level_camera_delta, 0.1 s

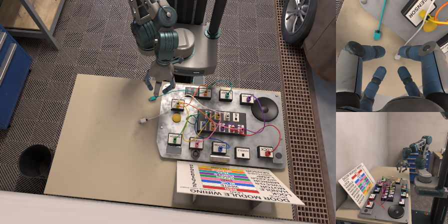R -36 928 490, -15 96 -25, -17 -27 -95, 42, tips 0 -31 158, 30 0 158, 0 30 157, -30 0 157. Base. Camera 1074, 1 93 38, 100 -1 0

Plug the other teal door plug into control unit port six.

R481518506501520503501t500500500i501500500m500501500r500500500 B500500500
